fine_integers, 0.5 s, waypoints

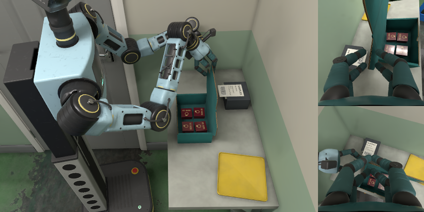R 550 71 317, 60 9 -79, 15 -99 0, 0, tips 19 -5 132, 19 8 132, -19 5 132, -19 -7 132. L 573 141 186, 20 -71 -67, -97 -5 -23, 19, tips 19 17 131, 19 -18 131, -19 -18 131, -19 18 131. Base. Camera 235 -720 1051, 7 63 -77, 98 -17 -5
54961,7134,31677,-29205,-2221,-9921,0,1856,-472,13169,1857,778,13154,-1857,512,13172,-1857,-740,13178,57294,14097,18617,17720,-18649,10002,1855,1856,1704,13106,1857,-1771,13076,-1857,-1772,13076,-1857,1758,13121,0,0,0

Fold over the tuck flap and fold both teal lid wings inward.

59725,6407,30627,-29110,-2345,-10023,0,1856,-152,13016,1857,228,12908,-1857,5,12856,-1857,-192,12911,57181,13876,17122,17738,-18658,10005,362,1856,788,13108,1857,-1066,13075,-1857,-1067,13075,-1857,875,13121,12,6,-1
